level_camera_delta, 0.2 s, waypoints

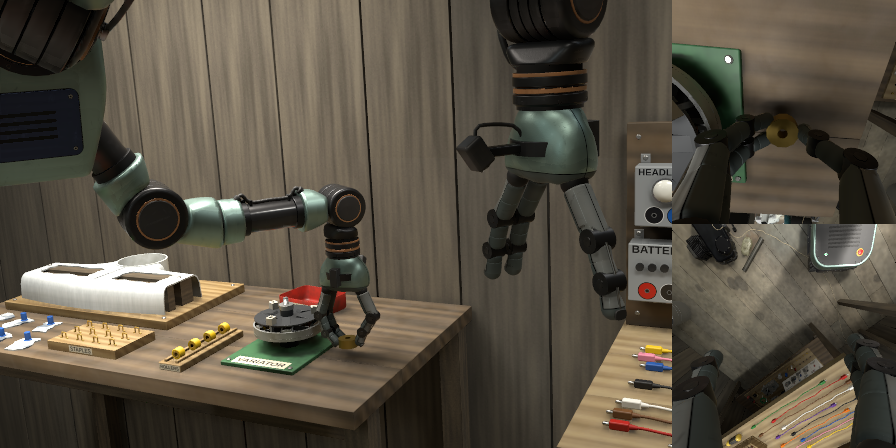R 172 202 670, 0 100 0, -39 0 92, 126, tips 0 -75 146, 12 74 147, -12 74 147. L -12 486 1346, 0 100 0, 89 0 -45, 23, tips 0 21 145, 12 -19 146, -12 -20 146. Base. Camera 1323, -1 21 98, 100 7 0

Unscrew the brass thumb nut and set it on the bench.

R500500500 L503515499501502499485t500475489i500522491m500521492
